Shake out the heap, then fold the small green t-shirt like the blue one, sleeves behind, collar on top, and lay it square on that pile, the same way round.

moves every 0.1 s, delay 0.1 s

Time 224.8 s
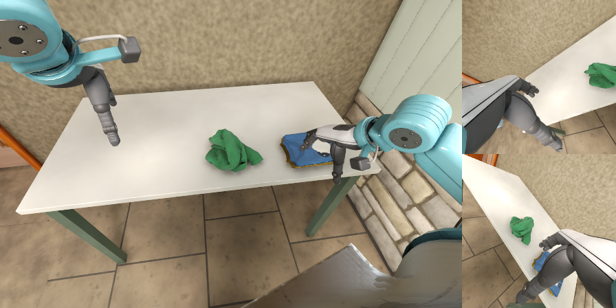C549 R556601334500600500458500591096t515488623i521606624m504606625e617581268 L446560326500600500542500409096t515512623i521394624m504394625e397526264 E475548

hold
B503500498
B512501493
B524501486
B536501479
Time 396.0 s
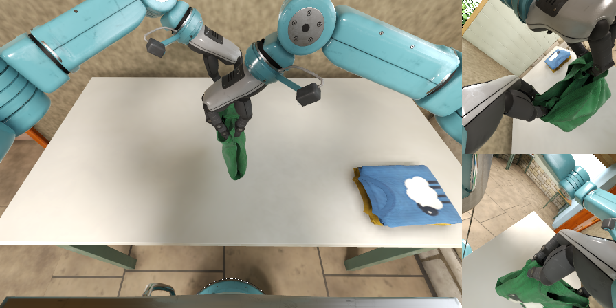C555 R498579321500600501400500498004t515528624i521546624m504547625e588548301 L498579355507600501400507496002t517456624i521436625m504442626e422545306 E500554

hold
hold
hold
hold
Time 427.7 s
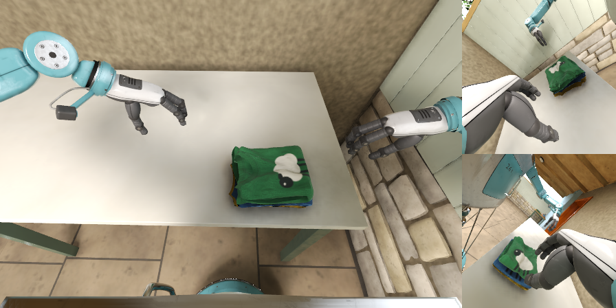C555 R575594319463593503408463507052t515514624i521580626m504581625e631553251 L459592338513599503404514477085t515503625i521402626m504403626e382549280 E500554

R497488494500501500500t500482499i500518499m500518500 L494489493m500496500
R497486493500501500500t500485498i500513498m500515500 L493489492500499499500
R498486493500501500500 L493489492
R498487494500501500500i500503499 L493489492500499500500
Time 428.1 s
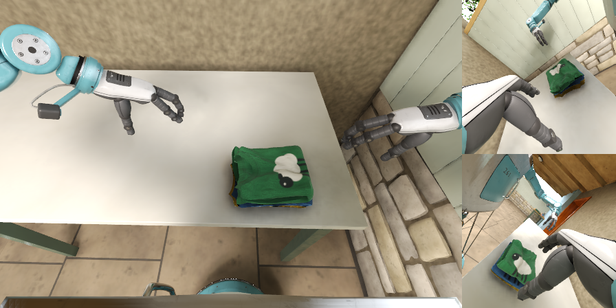C555 R574589317463593503408463508096t515492624i521603625m504603625e633550249 L457588334515599504404515476096t515512623i521399626m504394625e379547276 E500554

R497487494500502500500 L494488492500499499500
R497487494 L493488492500499499500
R497487493499501500500 L493488492
R497487493 L493489492500499499500
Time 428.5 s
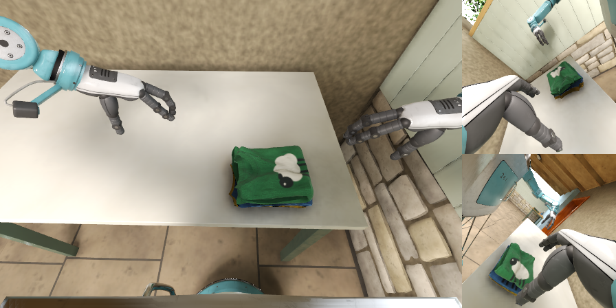C555 R572584314463593504408463510096t515488623i521606624m504607625e634546246 L454582331516599504405516474096t515512623i521399626m504394625e376545272 E500554

R498487494500501500500 L494489492
R498489495 L494490493
R498491496500501500500 L495492495500499500500e496493494
R498493497 L497495496
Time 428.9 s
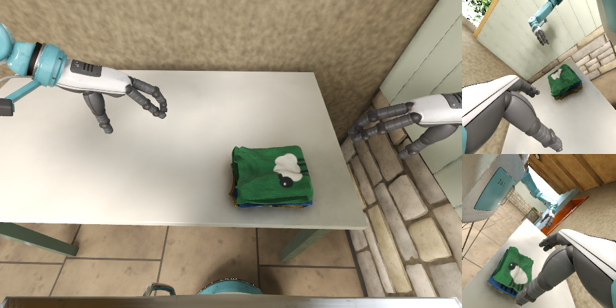C555 R571578311463593505408463512096t515488623i521606624m504607625e635543243 L451578328516599504405517474096t515512623i521399626m504394625e373543268 E500554

R499495498 L497496497
hold
R500500499
hold
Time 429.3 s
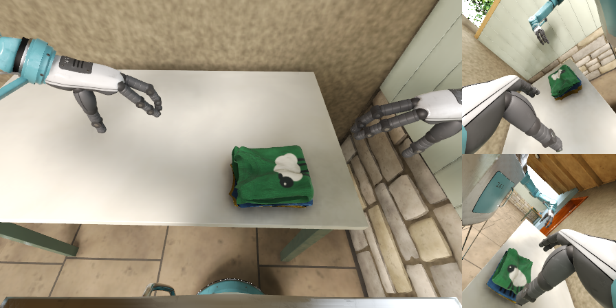C555 R571576310463593505408463512096t515488623i521606624m504607625e635541242 L450575326516599505405517473096t515512623i521399626m504394625e372541267 E500554

hold
R500500500
hold
hold
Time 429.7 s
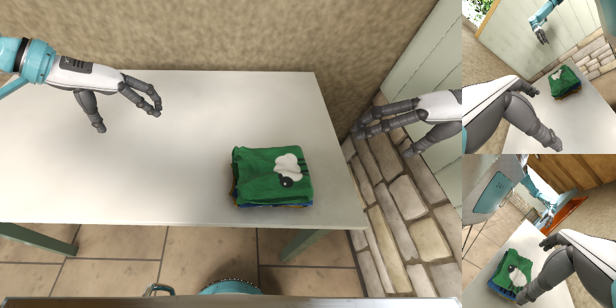C555 R571576310463593504408463512096t515488623i521606624m504607625e635541242 L450575326516599505405517473096t515512623i521399626m504394625e372541267 E500554

hold
hold
hold
hold
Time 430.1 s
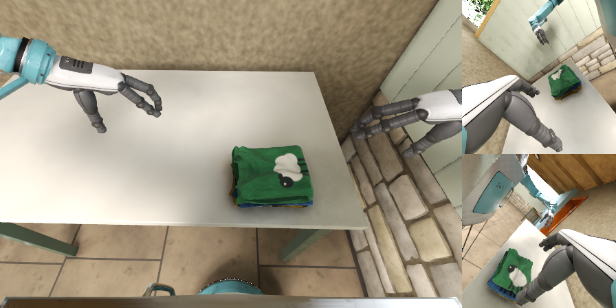C555 R571576310463593504408463512096t515488623i521606624m504607625e635541242 L450576326516599505405517473096t515512623i521399626m504394625e372541267 E500554

done
